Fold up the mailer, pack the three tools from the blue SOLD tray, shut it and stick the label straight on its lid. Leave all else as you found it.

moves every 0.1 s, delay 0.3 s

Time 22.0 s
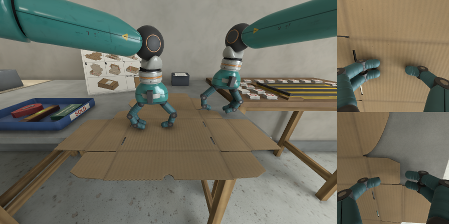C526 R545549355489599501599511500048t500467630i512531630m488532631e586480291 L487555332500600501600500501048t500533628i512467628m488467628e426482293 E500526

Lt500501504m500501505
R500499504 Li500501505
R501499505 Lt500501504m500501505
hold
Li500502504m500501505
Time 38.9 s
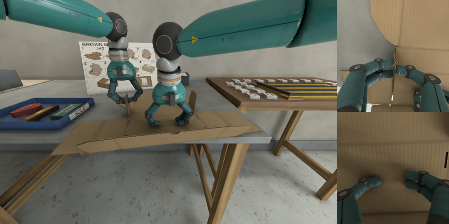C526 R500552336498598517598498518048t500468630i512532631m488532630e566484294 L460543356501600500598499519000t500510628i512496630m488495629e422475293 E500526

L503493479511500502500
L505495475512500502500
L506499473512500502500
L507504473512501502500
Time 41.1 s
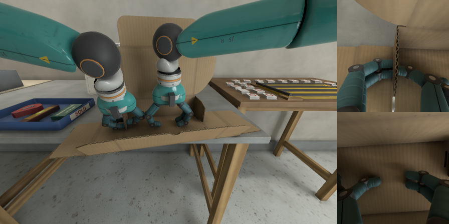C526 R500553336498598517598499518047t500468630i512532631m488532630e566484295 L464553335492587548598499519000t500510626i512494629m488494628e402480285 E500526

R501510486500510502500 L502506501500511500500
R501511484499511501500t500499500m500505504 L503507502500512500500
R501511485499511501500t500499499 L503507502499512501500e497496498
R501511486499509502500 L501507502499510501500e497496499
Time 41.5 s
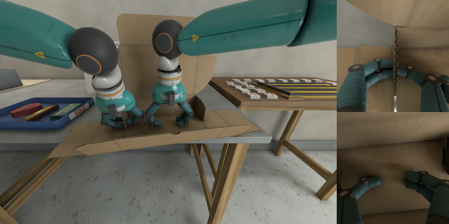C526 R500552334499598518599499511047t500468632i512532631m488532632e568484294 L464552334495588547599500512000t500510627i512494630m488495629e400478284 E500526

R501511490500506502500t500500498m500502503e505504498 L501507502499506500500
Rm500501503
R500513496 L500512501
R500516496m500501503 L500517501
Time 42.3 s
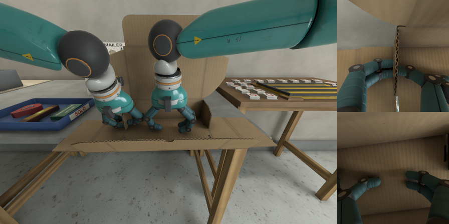C526 R501553330502598519600498496048t500467629i512532631m488533630e568485294 L466553335502587549600500496000t500510627i512494630m488494629e398477283 E500526

R500511497499500502500
R503497495497499502500t500499501m500500506
R508480494496497502500m500501506
R513460497496496501500 L499517500
R517449495496495501500m500499498
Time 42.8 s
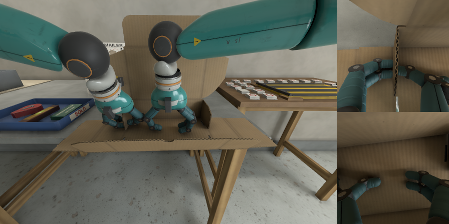C526 R501553329502598517600499496048t500467629i512532631m488532630e569484294 L466553335502588548600499496000t500510626i512494630m488494628e398477283 E500526

R524461481m500498496
R532479468500498500500t500501500
R537494460502499500500
R538502457503499500500
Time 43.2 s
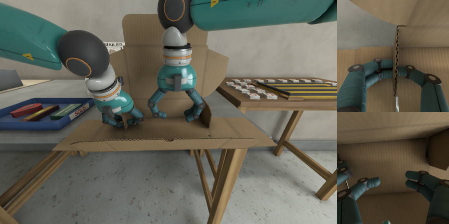C526 R507536325500599512600500502049t500467630i512532631m488533634e579475293 L466553335502588548600499496000t500510626i512494630m488494628e398477283 E500526

R538506455503500500500
R536509456503500500500
R532519466503500500500
R526529479502500500500
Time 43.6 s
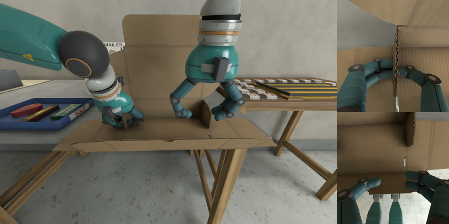C526 R523533307499599516600500504047t500467630i512532631m488532631e598473286 L466553335502588548600499496000t500510626i512494630m488494628e398477283 E500526

R515534501501500500500
R505532520501498500500
R500516526502487497500
R501499523504475493500
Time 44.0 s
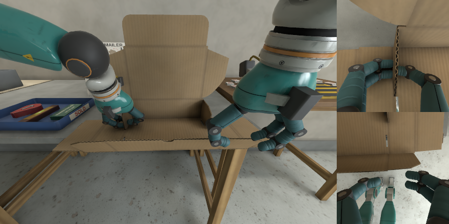C526 R535541294499598521600500504047t500467630i512532631m488532631e609478278 L466553335502588548600499496000t500510626i512494630m488494628e398477283 E500526

R500491518505468491500
R499493514505466490500
R497495511504465490500e495485506
R494496509505465489500
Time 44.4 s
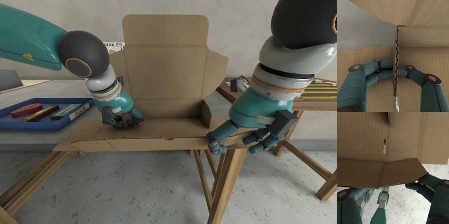C526 R536545304500597526596493528047t500467630i512532631m488532631e608477279 L466553335502588548600499496000t500510626i512494630m488494628e398477283 E500526

R489497507506466489500
R483498506506470490500
R473500503505485495500
R465503499505503501500
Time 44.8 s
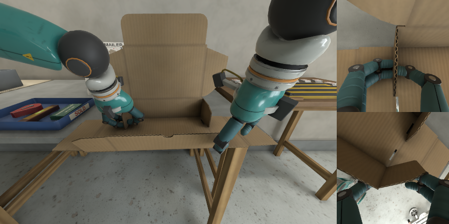C526 R534543308499594533568476569047t500467630i512532631m488532631e606472282 L466553335502588548600499497000t500510626i512494630m488494628e398477283 E500526

R465504497503519508500
R472504497501528513500
R479504497500529513500
R485504498499524511500
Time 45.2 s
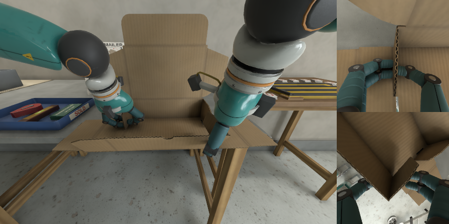C526 R522543308499591541557467575048t500467630i512532631m488532631e594476288 L466553335502588548600499497000t500510626i512494630m488494628e398477283 E500526

R491503500500514507500t500499500
R497499500500504502500m500498499
R502488496500494497500
R506476492499488495500m500497499
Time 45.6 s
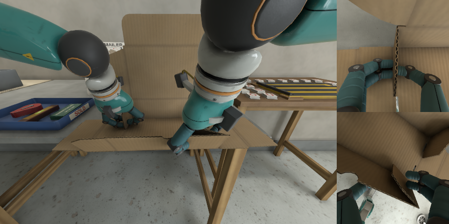C526 R514544306499591541585480548048t500467630i512532631m488533631e588484289 L466553335502588548600499496000t500510626i512494630m488494628e398477283 E500526

R515469494496493497500e516470498
R523469500493502501500
R527477508490515506500t500501499m500499500
R527488514488524511500m500501501
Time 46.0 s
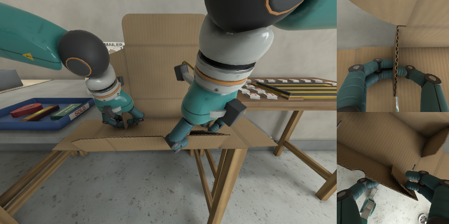C526 R516537303498591540580477556049t500466630i512532631m488532631e591476289 L466553335502588548600499496000t500510626i512494630m488494628e398477283 E500526

R528493518488529513500t500501500m500501500
R528493518488530513500
R528493518488530512500
R528493518488529512500
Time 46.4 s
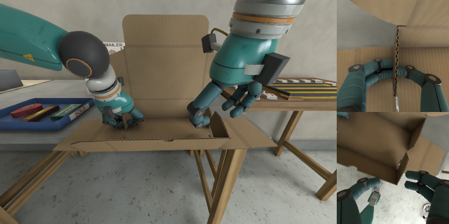C526 R527528306495596528593494536048t500467629i512532631m488531631e605471282 L466553335502588548600499496000t500510626i512494630m488494628e398477283 E500526

R528493518489529512500
R528493517489529512500
R524495515490525511500
R518497512492519508500
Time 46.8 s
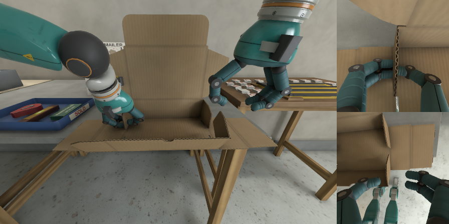C526 R539524313486598514599515492048t500467630i512532631m488532630e615470274 L466553335502588548600499496000t500510626i512494630m488494628e398477283 E500526

R510499507496511504500
hold
R500501502
hold
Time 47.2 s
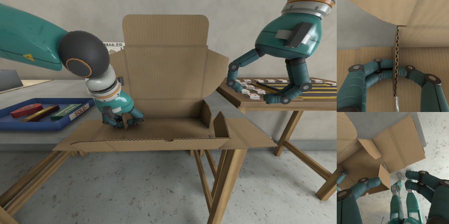C526 R548521318476597508587525458048t500467630i512532631m488532630e620469268 L466553335502588548600499496000t500510626i512494630m488494628e398477283 E500526

R500501502499500500500
hold
R504503500497506502500t500497506i500509512m500509512 L499517500498500499500
R512506496493516504500t500489514i500514515m500515516 L498516500498499496500
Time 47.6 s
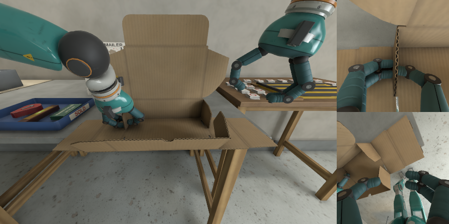C526 R548521318476597508586525456048t500467630i512532631m488532630e620469268 L466553335502588548600499496000t500510626i512494630m488494628e398477283 E500526

R520510491489525505500t500486514e514495482 L498516500499499493500
R524512489487531506500i500507506m500507506 L498516500499498492500
R525512488486533507500 L498515500498497491500
R526512488485534508500 L498515500498497491500
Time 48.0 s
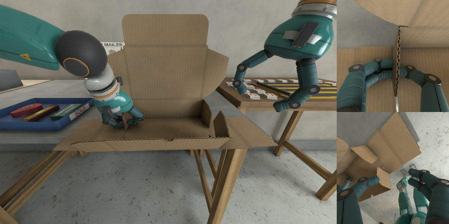C526 R553523315472596505574524437071t500458642i512545644m488545645e624468264 L466553335507587548600494497000t500510626i512495630m488494628e396477282 E500526

R526512488485534507500 L498515500499497491500
R526513488485534507500t500499500 L498515500499497491500
R524514488485533507500 L498515500498496490500
R522515490485533507500 L498515500498496490500
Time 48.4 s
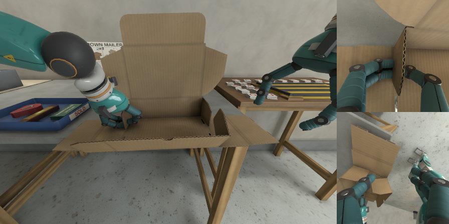C526 R564528309463593501531513406078t500452645i512548647m488547647e631466252 L466552335515586548599483499000t500511627i512496630m488494628e392478279 E500526

R516518493484533506500 L498516500499496491500
R508524498482532505500
R500530503481531505500
R493534507480531505500e496518512
